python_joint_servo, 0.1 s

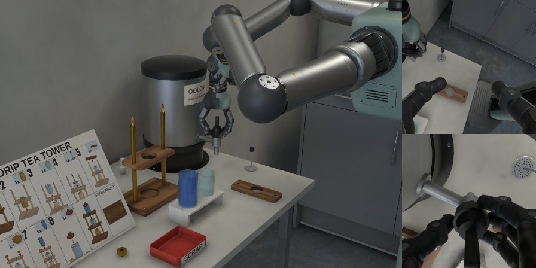R joints 104 -8 -128 68 -56 27 -38, 586 49 912, 1 0 -100, -88 -47 -1, 36, tips 0 -25 145, 23 19 146, 0 29 147, -23 17 145. L joints 60 76 -36 128 -70 38 173, 405 183 1152, -1 -76 -65, -95 -19 24, 54, tips 0 37 145, 23 -99 132, 0 -35 147, -23 -99 132. Torso joints 761. Base. Camera -279 1543 1594, 49 -79 -37, -85 -53 1
right.servo_j([1.817, -0.147, -2.238, 1.184, -0.979, 0.468, -0.669])
right.gripper.move(0.036)
right.move_thumb(0.000, -0.025, 0.145)
right.move_index(0.023, 0.019, 0.146)
right.move_middle(0.000, 0.029, 0.147)
right.move_ring(-0.023, 0.017, 0.145)
left.servo_j([1.044, 1.323, -0.636, 2.227, -1.219, 0.666, 3.017])
left.gripper.move(0.054)
left.move_thumb(0.000, 0.037, 0.145)
left.move_index(0.023, -0.099, 0.132)
left.move_middle(0.000, -0.035, 0.147)
left.move_ring(-0.023, -0.099, 0.132)
torso.move(0.761)
base.move(0.000, 0.000, 0.000)

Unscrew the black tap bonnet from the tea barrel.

right.servo_j([1.818, -0.141, -2.233, 1.192, -0.981, 0.463, -0.660])
right.gripper.move(0.035)
right.move_thumb(0.000, -0.026, 0.145)
right.move_index(0.023, 0.020, 0.146)
right.move_middle(0.000, 0.030, 0.147)
right.move_ring(-0.023, 0.018, 0.145)
left.servo_j([1.043, 1.324, -0.635, 2.228, -1.218, 0.666, 3.017])
left.move_index(0.023, -0.103, 0.128)
left.move_ring(-0.023, -0.103, 0.128)
